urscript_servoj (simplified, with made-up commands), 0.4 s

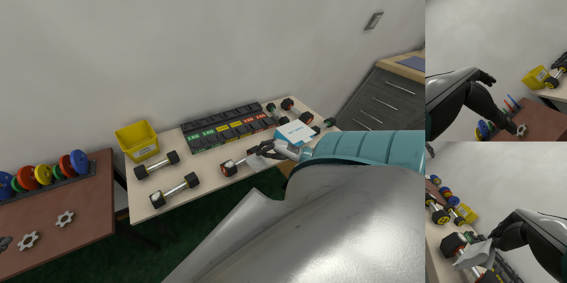R joints -32 5 58 111 114 -69 -85, 245 -433 143, 67 22 -71, 67 23 71, 0, tips 13 40 125, 22 49 125, 5 49 127. L joints -22 59 -3 119 -2 11 50, 422 261 186, 61 -43 -67, -55 38 -75, 96, tips 15 12 123, 21 -106 124, 4 -106 125. Torso joints 368. Base. Head -43 49. Camera 105 -53 622, 48 -45 -75, -68 -73 0
right: servoj([-0.5667, 0.0842, 1.0166, 1.9298, 1.9904, -1.1998, -1.4841])
right: rq_move(255)
right: set_thumb([0.013, 0.040, 0.125])
right: set_index([0.022, 0.049, 0.125])
right: set_middle([0.005, 0.049, 0.127])
left: servoj([-0.3796, 1.0269, -0.0575, 2.0722, -0.0370, 0.1938, 0.8757])
left: rq_move(0)
left: set_thumb([0.015, 0.012, 0.123])
left: set_index([0.021, -0.106, 0.124])
left: set_middle([0.004, -0.106, 0.125])
set_torso([0.368])
set_base([0.000, 0.000, 0.0000])
set_head([-0.7510, 0.8515])

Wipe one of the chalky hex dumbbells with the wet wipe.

right: servoj([-0.6017, 0.1193, 0.7915, 1.9319, 1.9955, -1.1099, -1.5929])
right: set_thumb([0.020, 0.075, 0.107])
right: set_index([0.018, 0.026, 0.113])
right: set_middle([0.005, 0.035, 0.119])
left: servoj([-0.3819, 1.0284, -0.0545, 2.0744, -0.0361, 0.1933, 0.8766])
